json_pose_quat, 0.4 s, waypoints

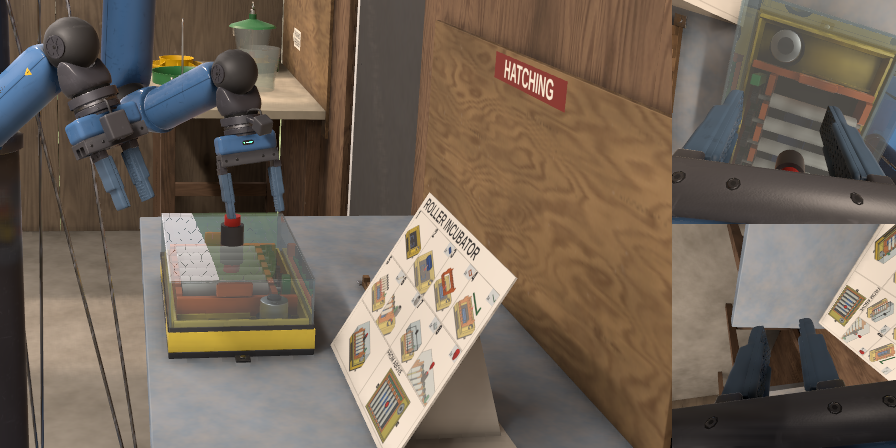R 428 -148 303, 44 8 -90, 25 94 21, 29. L 393 164 218, 27 -6 -96, -61 -78 -13, 70. Base. Camera 1508 -1223 710, -54 79 -28, 82 58 5
{"right": {"position": [0.428, -0.148, 0.303], "rotation": [0.215, 0.150, 0.962, 0.077], "gripper": 0.029}, "left": {"position": [0.393, 0.164, 0.218], "rotation": [0.018, -0.933, 0.331, -0.138], "gripper": 0.070}, "base": [0.000, 0.000, 0.000]}

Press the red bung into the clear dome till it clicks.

{"right": {"rotation": [0.214, 0.149, 0.962, 0.078]}, "left": {"position": [0.424, 0.148, 0.223], "rotation": [0.031, -0.920, 0.356, -0.159]}, "base": [0.000, 0.000, -0.001]}
